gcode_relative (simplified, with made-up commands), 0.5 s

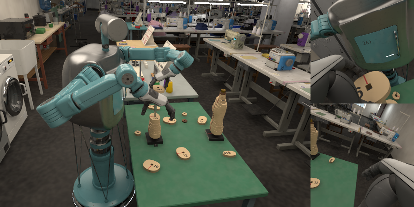R 419 -401 422, 0 31 -95, 100 0 0, 96, tips 15 -11 123, 21 103 125, 4 104 125. L 380 -19 372, -15 27 -95, 88 48 0, 61, tips 14 -11 124, 21 -87 126, 4 -87 125. Base. Camera 500 -1166 866, -11 88 -46, 99 14 4

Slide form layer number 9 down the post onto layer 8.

T2 G91 G1 X-0.3 Y-0.3 Z-0.4 A0.0 B0.0 C0.0 S45.8
T2 M100 (thumb) 1.2 0.0 0.0
T2 M100 (index) -1.1 0.3 -0.8
M100 (base) 21.0 5.2 -8.3
